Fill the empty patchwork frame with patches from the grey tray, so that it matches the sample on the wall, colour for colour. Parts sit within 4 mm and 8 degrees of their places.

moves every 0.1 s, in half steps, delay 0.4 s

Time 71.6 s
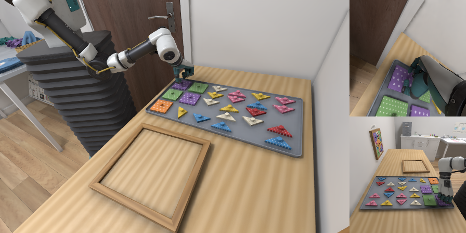C540 R499602435500600500557500582011t517529606i518565608m506544574r490540566l479539560e411567426

R497442500
R499428496
R496426487
R490424465
R486424441
R482440417
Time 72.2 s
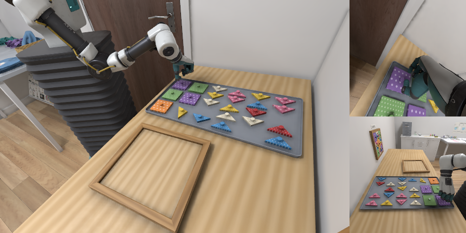C540 R499596435500600500557500582011t517529606i518565608m506544574r490540566l479539560e412567426

R479462402
R476482394
R475492393
R475496393
R475496393
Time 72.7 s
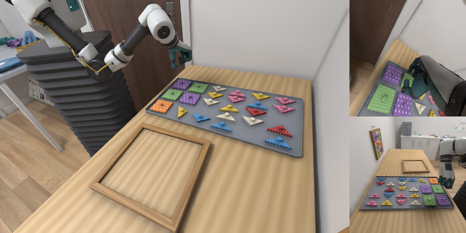C540 R497579424500600500557500582011t517529606i518565608m506544574r490540566l479539560e416565414

R476498394
R476498394
R476498394
R476496394
R476496394
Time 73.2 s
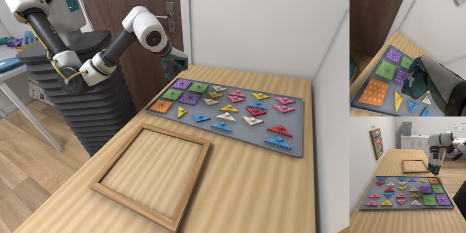C540 R491577396500600500557500582011t517529606i518565608m506544574r490540566l479539560e407559381

R476496394
R476496391
R476496394
R479496405
R482496419
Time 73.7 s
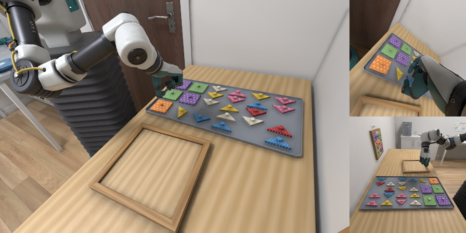C540 R485577369500600500557500582011t517529606i518565608m506544574r490540566l479539560e397544357

R486496438
R487498456
R493498479
hold
hold
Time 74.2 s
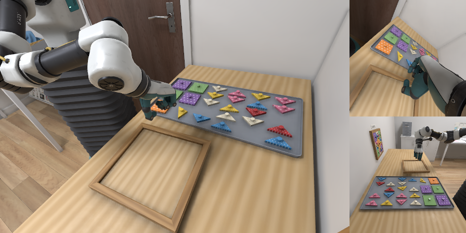C540 R480577344500600501557500582011t517529606i518565608m506544574r490540566l479539560e394532348

R497496503
hold
R500496517
R507496544
R513498572
